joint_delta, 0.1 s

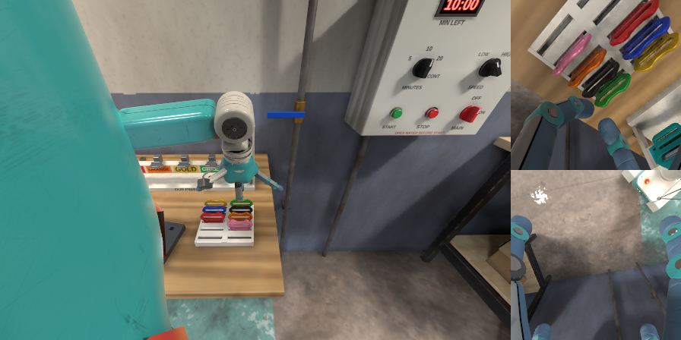R joints 86 42 -48 71 85 -115 -44, 537 -218 520, 0 0 -100, 0 100 0, 126, tips 0 -73 123, 72 0 123, 0 72 123, -72 0 123. L joints -3 45 -19 120 30 -96 -3, 306 393 130, 10 16 -98, -82 57 1, 126, tips 0 101 103, 12 0 123, 0 -98 106, -12 0 124. Torso joints 663. Base. Head 55 35. Camera 127 72 455, 47 67 -57, 82 -57 0

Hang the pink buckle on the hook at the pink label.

Rt500500500m500500500 L506455443466437529521500t500500500i500500500m500499499r500500500 B500500500
